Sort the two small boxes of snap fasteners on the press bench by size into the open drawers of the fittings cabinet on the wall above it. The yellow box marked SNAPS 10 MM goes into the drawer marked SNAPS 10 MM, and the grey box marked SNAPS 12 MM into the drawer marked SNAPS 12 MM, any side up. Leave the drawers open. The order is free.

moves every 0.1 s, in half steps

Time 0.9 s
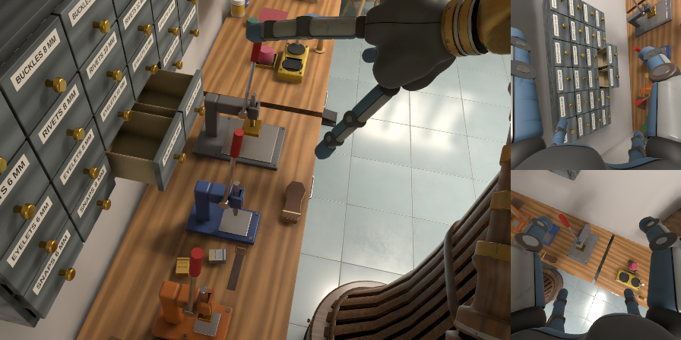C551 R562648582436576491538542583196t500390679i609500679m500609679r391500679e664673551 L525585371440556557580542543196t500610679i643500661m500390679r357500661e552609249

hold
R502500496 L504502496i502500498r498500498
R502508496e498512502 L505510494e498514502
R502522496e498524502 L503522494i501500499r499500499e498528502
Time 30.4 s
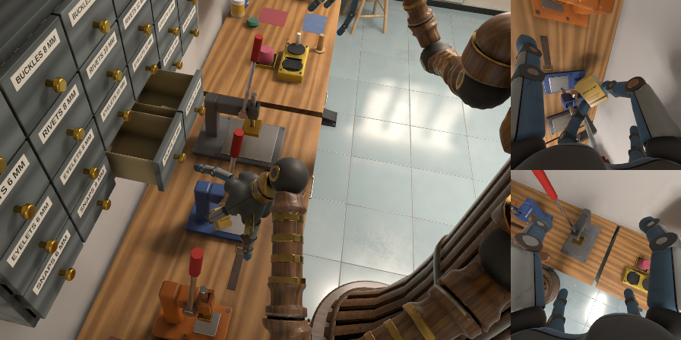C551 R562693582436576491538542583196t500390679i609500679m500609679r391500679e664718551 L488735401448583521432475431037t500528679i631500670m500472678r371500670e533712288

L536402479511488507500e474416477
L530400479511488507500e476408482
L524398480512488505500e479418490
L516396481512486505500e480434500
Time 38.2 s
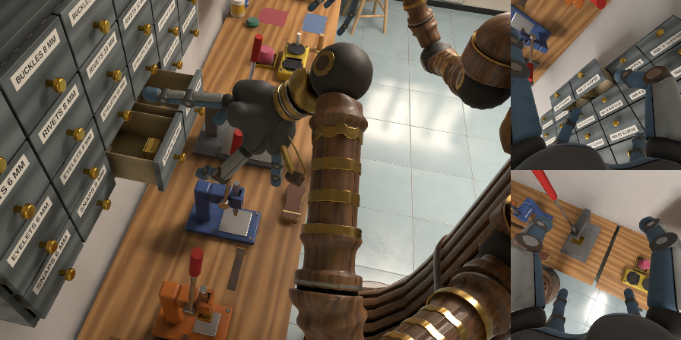C551 R562693582436576491538542583196t500390679i609500679m500609679r391500679e665718551 L487644377436574519482510402100t500560679i646500658m500441679r356500659e534641272

hold
hold
hold
hold
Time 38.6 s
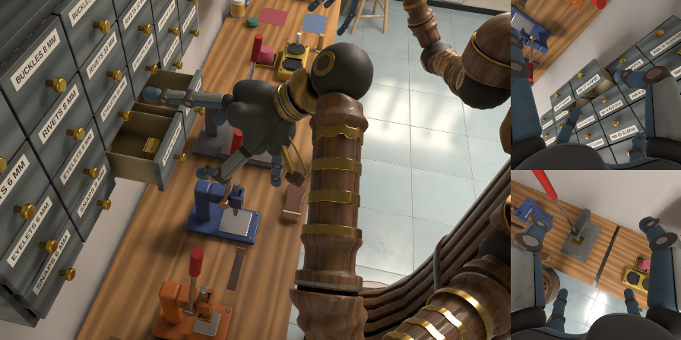C551 R562693582436576491538542583196t500390679i609500679m500609679r391500679e665718551 L487644377436574519482510402100t500560679i646500658m500441679r356500659e534641272

done
